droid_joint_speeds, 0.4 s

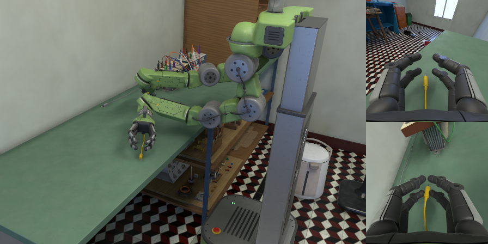R joints -35 42 29 23 80 125 -16, 658 -49 78, 36 -75 -55, -92 -16 -37, 3, tips 18 -9 146, 18 10 147, -18 11 147, -18 -13 148. L joints 6 -19 74 41 47 147 -54, 377 454 66, -45 85 -29, 87 49 8, 22, tips 18 19 147, 18 -19 147, -18 -19 147, -18 19 147. Torso joints 589. Base. Camera -295 1411 742, 41 -80 -44, -88 -47 3

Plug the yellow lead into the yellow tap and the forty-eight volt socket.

[0.02, -0.01, 0.08, 0.05, 0.03, 0.17, 0.05, 0.97, 0.000, 0.000, 0.000, 0.000, 0.000, 0.000, 0.000, -0.002, -0.002, 0.000, 0.006, -0.003, -0.07, 0.21, -0.02, -0.30, -0.16, 0.26, -0.21, 0.83, 0.000, 0.000, 0.000, 0.000, 0.000, 0.000, 0.000, 0.000, 0.000, 0.000, 0.000, 0.000, 0.000, 0.000, 0.000, 0.000]
